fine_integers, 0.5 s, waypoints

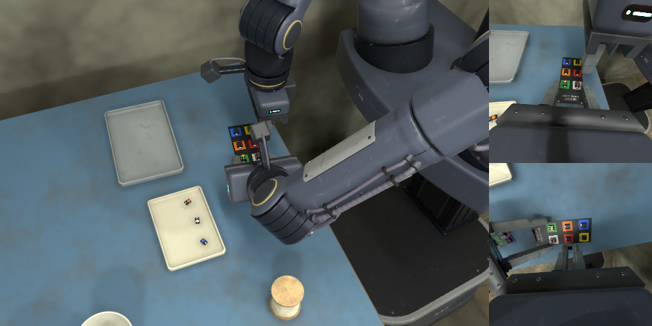R 420 -45 830, 1 0 -100, -28 -96 0, 9. L 463 -6 816, -23 -79 -57, -96 28 0, 42. Camera 736 463 1511, -30 -53 -79, -88 47 1
42048,-4532,83015,31090,-4383,101,890,46343,-557,81600,13634,-18191,7143,4164

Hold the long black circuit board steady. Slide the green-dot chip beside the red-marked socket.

40982,-4389,81774,31080,-4379,-50,12,46229,-430,80594,13715,-18464,6894,4164
